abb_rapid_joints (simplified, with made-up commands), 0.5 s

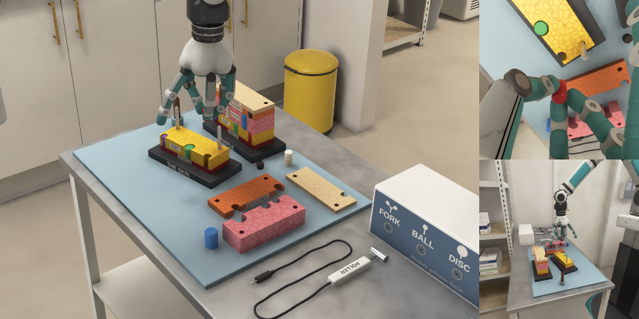R joints 33 33 106 -1 44 67, 483 -281 172, -6 2 -100, -16 -99 -1, 10, tips 0 -13 146, 89 -29 145, 8 11 147, -7 10 147, -90 -29 145. Torso joints 821. Base. Camera -431 -963 793, 70 46 -54, 55 -84 0
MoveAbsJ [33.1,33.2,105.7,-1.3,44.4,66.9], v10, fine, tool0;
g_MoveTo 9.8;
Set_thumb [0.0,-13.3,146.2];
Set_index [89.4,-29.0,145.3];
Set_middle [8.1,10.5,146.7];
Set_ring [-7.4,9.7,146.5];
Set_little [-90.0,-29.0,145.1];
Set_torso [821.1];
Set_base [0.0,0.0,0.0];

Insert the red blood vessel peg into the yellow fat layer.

MoveAbsJ [33.3,41.6,105.1,-2.4,36.5,68.6], v150, fine, tool0;
g_MoveTo 0.0;
Set_thumb [0.0,-2.3,140.0];
Set_index [89.6,-29.6,145.1];
Set_middle [1.4,2.2,141.4];
Set_ring [-1.9,2.3,141.4];
Set_little [-89.7,-28.8,145.3];
